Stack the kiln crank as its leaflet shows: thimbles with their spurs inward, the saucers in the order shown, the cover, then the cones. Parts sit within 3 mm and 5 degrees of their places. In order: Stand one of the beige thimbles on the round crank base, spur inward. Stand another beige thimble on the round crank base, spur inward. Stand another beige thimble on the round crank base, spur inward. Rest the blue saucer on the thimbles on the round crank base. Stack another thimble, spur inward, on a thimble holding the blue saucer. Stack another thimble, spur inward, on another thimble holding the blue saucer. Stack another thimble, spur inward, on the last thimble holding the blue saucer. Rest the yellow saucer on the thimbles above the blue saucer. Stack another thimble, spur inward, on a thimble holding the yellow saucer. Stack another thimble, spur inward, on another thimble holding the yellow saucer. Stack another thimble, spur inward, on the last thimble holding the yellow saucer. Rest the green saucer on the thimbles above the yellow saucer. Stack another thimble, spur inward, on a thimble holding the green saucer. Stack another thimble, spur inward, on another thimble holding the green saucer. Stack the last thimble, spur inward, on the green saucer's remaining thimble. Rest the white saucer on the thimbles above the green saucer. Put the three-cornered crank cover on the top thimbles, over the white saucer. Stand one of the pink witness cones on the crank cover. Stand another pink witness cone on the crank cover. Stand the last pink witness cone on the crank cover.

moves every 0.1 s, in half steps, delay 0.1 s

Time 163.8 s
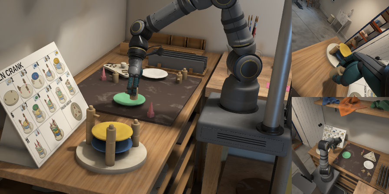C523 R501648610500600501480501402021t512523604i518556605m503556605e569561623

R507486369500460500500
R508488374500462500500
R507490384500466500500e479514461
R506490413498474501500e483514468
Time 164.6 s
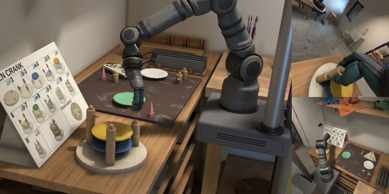C523 R503645573500600501517501401021t512523604i518556605m503556605e565565614

hold
hold
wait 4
R499498503500498500500
hold
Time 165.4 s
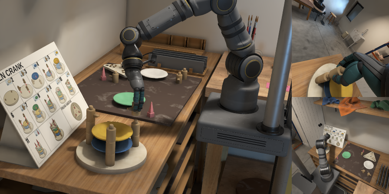C523 R503645573500600500517500401021t512523604i518556605m503556605e565565613

hold
hold
R502510503498500501500
R505520504497500502500
R505526504494500501500
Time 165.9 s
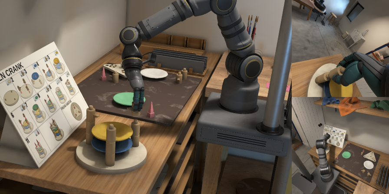C523 R503645573500600500518500402021t512523604i518556605m503556605e564565613

R501526502
R499526503
R499522503
R499518503
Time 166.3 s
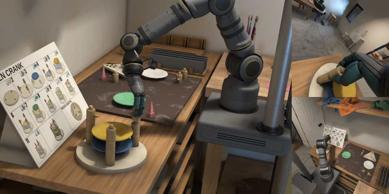C523 R503650573499600498518498402021t512523604i518556605m503556605e563566613

R501514502
hold
hold
hold
